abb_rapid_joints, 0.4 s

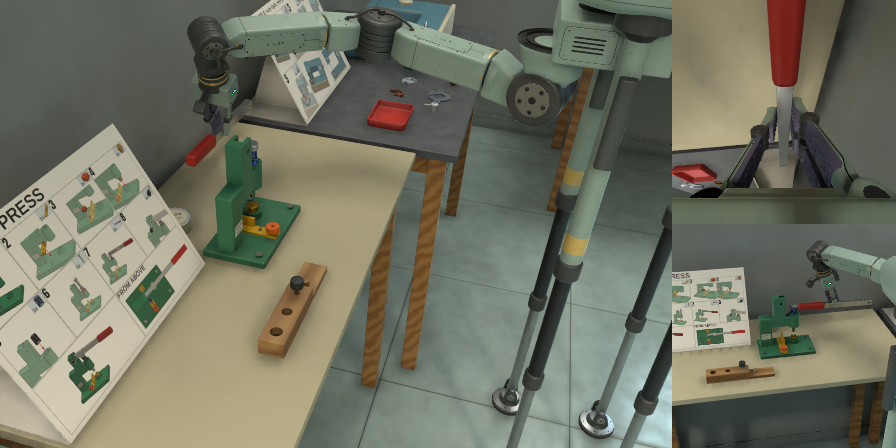R joints 17 98 -93 58 -101 101 -49, 894 58 93, 10 -34 -93, 99 -1 10, 16. Torso joints 620. Base. Camera 299 1324 788, 20 -80 -57, -96 -27 4
MoveAbsJ [16.7,97.8,-92.5,58.2,-101.2,100.7,-49.3], vmax, fine, tool0;
g_MoveTo 15.8;
Set_torso [619.7];
Set_base [0.0,0.0,0.0];

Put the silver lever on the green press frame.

MoveAbsJ [21.8,102.4,-93.5,64.2,-93.1,105.2,-37.7], vmax, fine, tool0;
g_MoveTo 0.0;
Set_base [0.0,0.1,0.0];
